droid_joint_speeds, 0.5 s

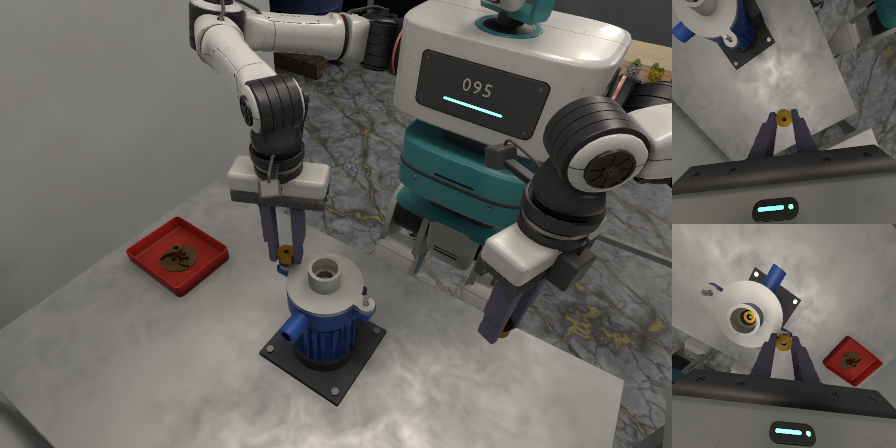R joints 103 34 -94 98 -79 92 36, 459 -137 205, 0 0 -100, 47 -88 0, 27. L joints 131 40 -118 106 -60 83 126, 425 185 262, 0 0 -100, -94 35 0, 27. Torso joints 347. Base. Camera 785 188 708, -59 -41 -69, -59 81 2

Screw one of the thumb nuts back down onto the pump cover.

[0.11, -0.01, -0.14, 0.00, 0.08, -0.09, 2.06, 1.00, 0.01, 0.00, -0.01, 0.00, 0.01, 0.00, 0.09, 1.00, -0.001, 0.000, 0.000, 0.000]
